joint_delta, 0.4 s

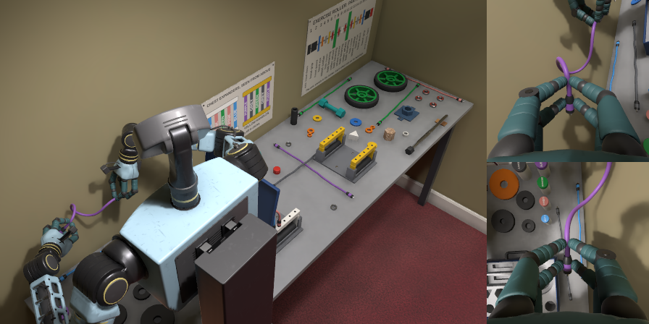R joints 53 36 -57 96 75 -83 55, 493 -87 272, 3 38 -92, 99 -11 -2, 1, tips 18 -9 132, 19 8 132, -19 11 130, -19 -13 130. L joints -8 34 -9 123 61 -41 10, 490 125 300, 66 -66 -37, -65 -25 -72, 1, tips 19 9 131, 19 -8 132, -19 -9 130, -19 15 130. Torso joints 832. Base. Camera -538 477 1447, 48 -55 -68, -76 -65 0

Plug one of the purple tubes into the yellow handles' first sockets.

R510530581522591501470499t500529481i500461469m500464474r500537474 L424433512610491636450499t500472482i500539470m500533476r500466478
